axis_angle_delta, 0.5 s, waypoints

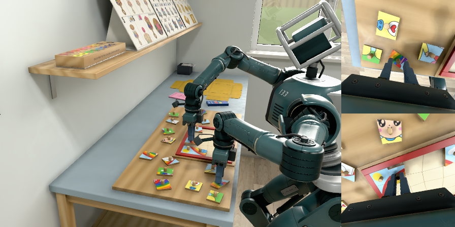R 461 51 841, -1 1 -100, -12 -99 0, 11. L 311 297 830, 0 0 -100, -6 -100 0, 30. Base. Camera 262 1169 1409, 24 -90 -38, -97 -26 2

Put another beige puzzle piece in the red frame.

right position: 0.4 0.4 -1.0; gripper: 0.0
left position: 0.0 0.0 -1.2; rotation: -0.66 -0.59 -0.46 0.1
base: 0.0 0.0 0.0
